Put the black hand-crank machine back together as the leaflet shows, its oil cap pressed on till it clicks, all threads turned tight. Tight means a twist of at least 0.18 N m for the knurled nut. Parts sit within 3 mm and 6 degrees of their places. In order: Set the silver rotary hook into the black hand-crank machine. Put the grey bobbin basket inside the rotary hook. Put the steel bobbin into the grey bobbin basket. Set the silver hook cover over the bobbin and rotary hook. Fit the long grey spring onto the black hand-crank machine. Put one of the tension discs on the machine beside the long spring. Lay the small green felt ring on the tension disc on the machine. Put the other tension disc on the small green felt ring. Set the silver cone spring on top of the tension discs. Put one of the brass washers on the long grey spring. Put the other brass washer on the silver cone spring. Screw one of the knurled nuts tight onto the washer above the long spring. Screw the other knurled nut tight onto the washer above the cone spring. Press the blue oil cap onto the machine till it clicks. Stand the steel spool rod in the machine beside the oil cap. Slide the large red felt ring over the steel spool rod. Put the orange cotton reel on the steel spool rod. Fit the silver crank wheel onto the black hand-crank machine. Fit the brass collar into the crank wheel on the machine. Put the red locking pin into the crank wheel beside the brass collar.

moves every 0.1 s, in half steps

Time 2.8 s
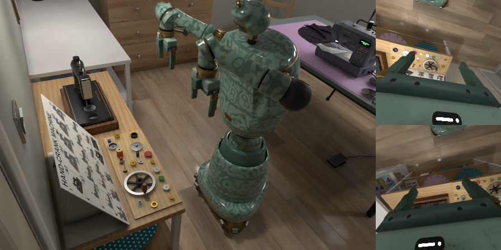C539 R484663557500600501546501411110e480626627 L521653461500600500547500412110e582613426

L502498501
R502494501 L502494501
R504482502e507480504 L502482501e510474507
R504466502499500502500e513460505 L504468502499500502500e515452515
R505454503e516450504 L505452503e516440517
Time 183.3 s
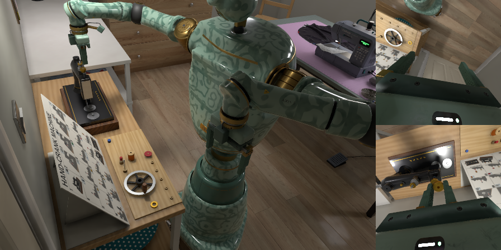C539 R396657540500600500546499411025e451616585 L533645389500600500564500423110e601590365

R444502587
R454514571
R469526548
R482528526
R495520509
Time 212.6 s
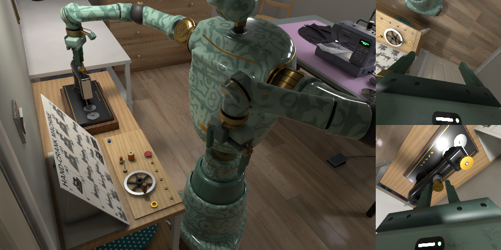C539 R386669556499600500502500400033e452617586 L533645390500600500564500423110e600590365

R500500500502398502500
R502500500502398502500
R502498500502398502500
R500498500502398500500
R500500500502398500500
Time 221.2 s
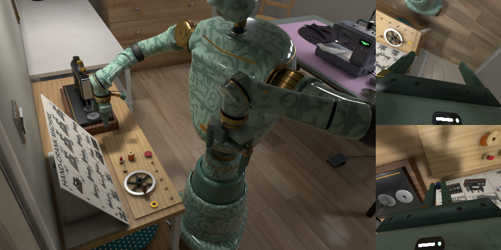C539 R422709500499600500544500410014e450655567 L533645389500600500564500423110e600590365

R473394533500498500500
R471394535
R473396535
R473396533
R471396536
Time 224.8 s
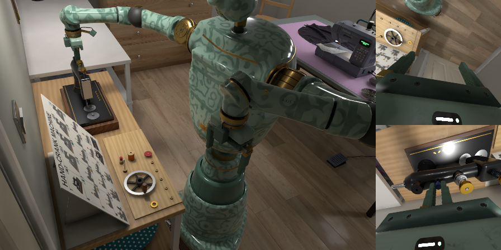C539 R380675568500600500546500411014e451621584 L533645389500600500564500423110e600590365

R500508500
hold
R502500500
hold
hold
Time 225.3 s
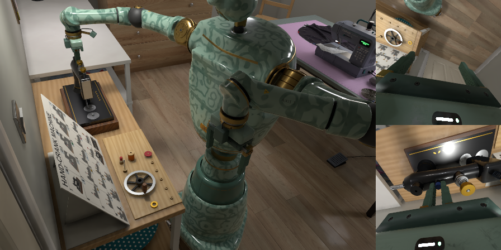C539 R380676568500600500546500411014e451621584 L533645389500600500564500423110e600590365

R500500500500500500510
R500500500500500500508
hold
hold
R502498500
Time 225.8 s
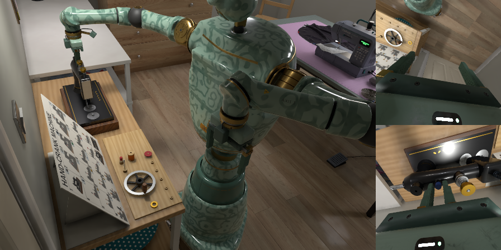C539 R380676568500600500546500411022e451621584 L533645389500600500564500423110e600590365

R500492500
R500486500
R500484500
R500484500
hold
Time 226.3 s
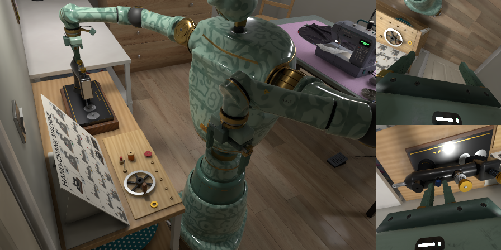C539 R380673568500600500546500411022e451620584 L533645389500600500564500423110e600590365

R500496500
hold
R502498500500500500478
hold
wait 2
R500502500
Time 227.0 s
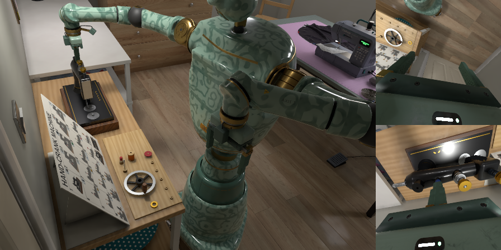C539 R380673568500600500546500411000e451620584 L533645389500600500564500423110e600590365

R500506500
R500510500
R500512500
R500512500
R500516500
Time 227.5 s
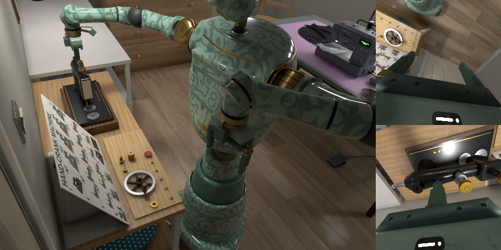C539 R380674568499600500546501411000e451621584 L533645389500600500564500423110e600590365

R500520500
hold
hold
hold
R500504500
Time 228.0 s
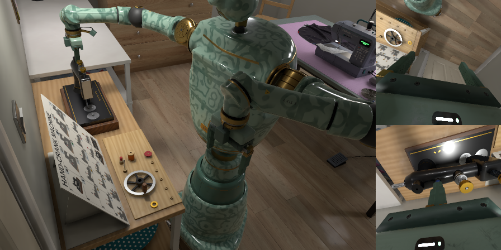C539 R380674568499600500546501411000e451621584 L533645389500600500564500423110e600590365

R500486500
R502450498
R507422491500500500510
R525434461500500500506
R542464429500500500497
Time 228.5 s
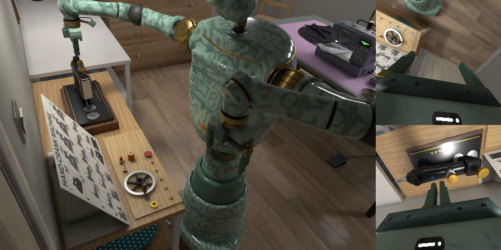C539 R383662563499600500546501411002e451618585 L533645389500600500564500423110e600590365

R554486410
R559496403
R560498401498498498500
R560498401498498498504
R558500401
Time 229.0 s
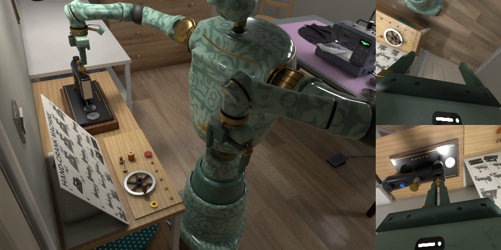C539 R398660537499600501547501412007e452617585 L533645389500600500564500423110e600590365

R560504401498500498500
R560512401e473550462
R557520405
R557530407
R554536410498500498503
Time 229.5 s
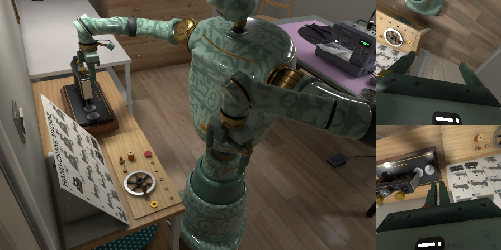C539 R413666512499600500547501412007e445628576 L533645389500600500564500423110e600590365

R554546412
R553552416500498500505e481552443
R553556418e486556440
R551558420e490556438
R551558420498500498500e494554437
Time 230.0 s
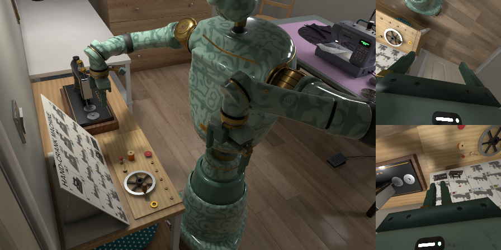C539 R427680490499600501548501412012e440642560 L533645389500600500564500423110e600590365

R551560420e499554431
R551558420e504554428
R551558420500500500504e510554427
R551558420e516554425
R551558420e522552426
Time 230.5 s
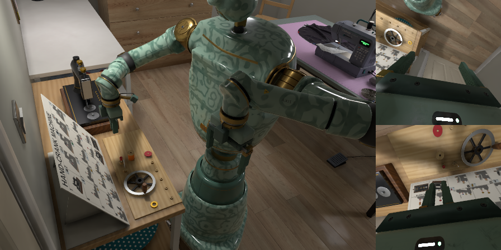C539 R440696468500600501548501412016e442656540 L533645389500600500564500423110e600590365

R551562422e530554427
R546564429e537552434
R533568450e540550455
R518566472e539544479
R505550491
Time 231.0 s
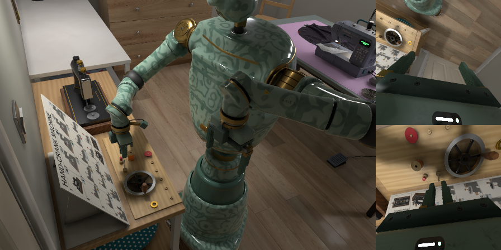C539 R450713454500600501548501412016e451669525 L533645389500600500564500423110e600590365

R500530498
R498516502
R500508502
hold
hold
R500500500
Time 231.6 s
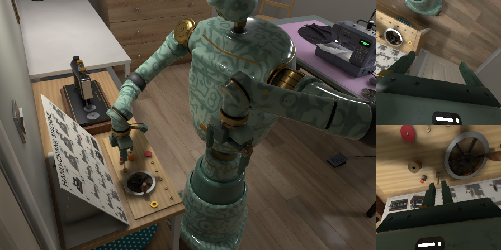C539 R449717454499600500548500412016e453671526 L533645389500600500564500423110e600590365

hold
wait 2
R500508500
R500518500
R500528500
R500534500
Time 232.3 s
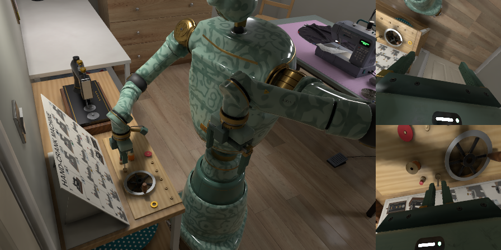C539 R449720454500600500548500412016e455673526 L533645389500600500564500423110e600590365

R500538502
R500538502
R500528500
R502520500
R500512500
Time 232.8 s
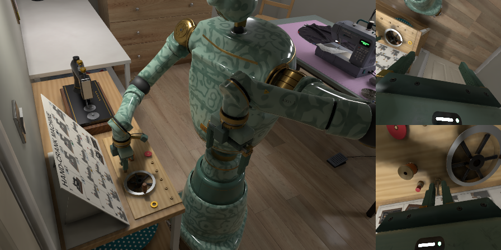C539 R449729454500600500548500412016e458675526 L533645389500600500564500423110e600590365

R500506500
hold
hold
R500498502500500500484
hold
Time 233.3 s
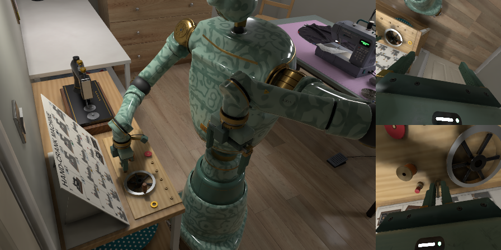C539 R449730454499600500548500412004e458676526 L533645389500600500564500423110e600590365

R502500500
hold
hold
hold
R500486500
R500470500
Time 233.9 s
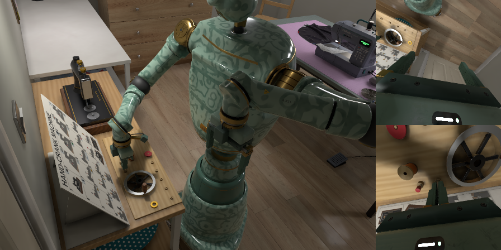C539 R449728454500600500548500412004e458675526 L533645389500600500564500423110e600590365

R502444500
R502422502
R494408513
R484404526e457454517
R472410545e457450535
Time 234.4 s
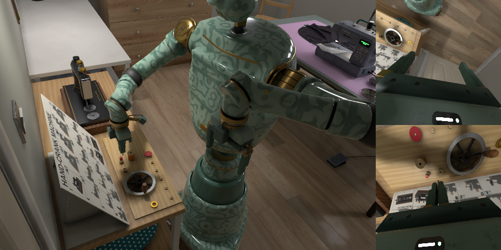C539 R447706458499600500548500412004e449667528 L533645389500600500564500423110e600590365

R462422559
R454432571
R452436574
R452436576e479448570
R452436576500500500500
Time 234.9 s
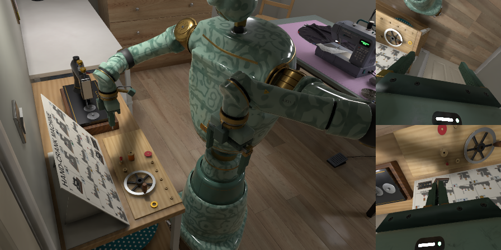C539 R435689476500600500548500412004e440653544 L533645389500600500564500423110e601590365

R454436575
R452436574
R452436574
R452436576e504450559
R454436575e509454554
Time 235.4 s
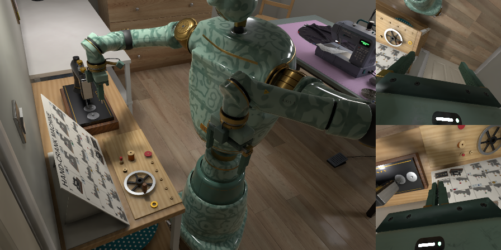C539 R422672496500600500548500412004e439638562 L533645389500600500564500423110e601590365

R454438575e512452550
R452440576e514452548
R451448580e518458547
R449454582500502502500e522462547
R450462586e523468541
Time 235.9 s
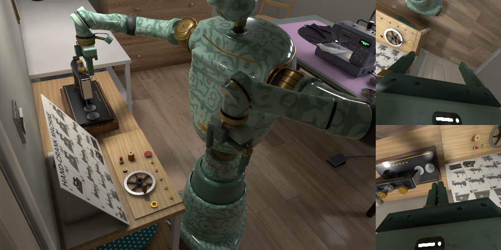C539 R409658517500600499547499412004e444627575 L533645389500600500564500423110e601590365

R450472590
R447480592
R447490592
R449496592
R449500594
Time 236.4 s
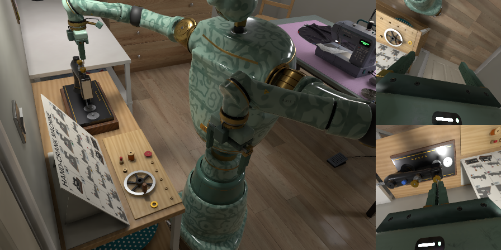C539 R395654541500600499547499412004e450619583 L533645389500600500564500423110e601590365

R449500596
R449502594
R447502594502502502500
R447502594
R447504594
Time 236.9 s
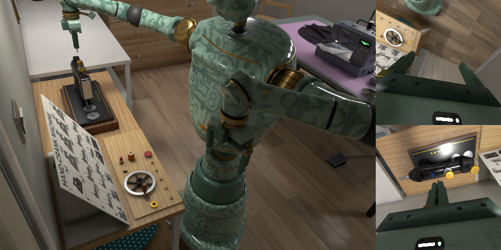C539 R382654564500600499546499411004e449619583 L533645389500600500564500423110e601590365

R450516588
R455528579
R474542547
R490550517
R497540504
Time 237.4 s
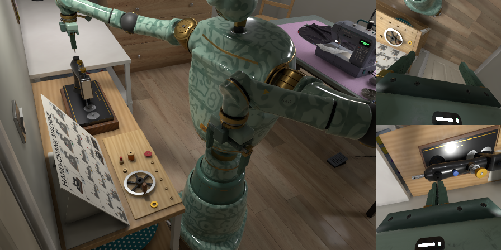C539 R374663581500600500546500411004e444625575 L533645389500600500564500423110e600590365

R500522500
R500512498
hold
R500502500
hold
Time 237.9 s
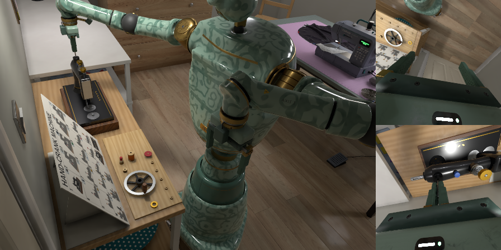C539 R373666580500600500546500411004e444626576 L533645389500600500564500423110e600590365

hold
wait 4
R502500500
R502504500
R502508502
R502510502
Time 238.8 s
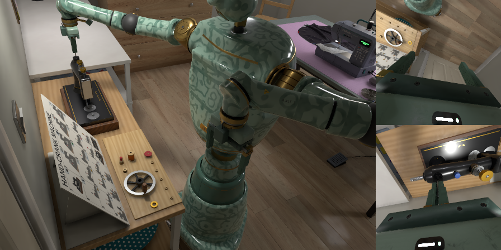C539 R374667580500600500546500411004e445626576 L533645389500600500564500423110e600590365

R502510500
R500510500
R500510500
R500512500
R500510500
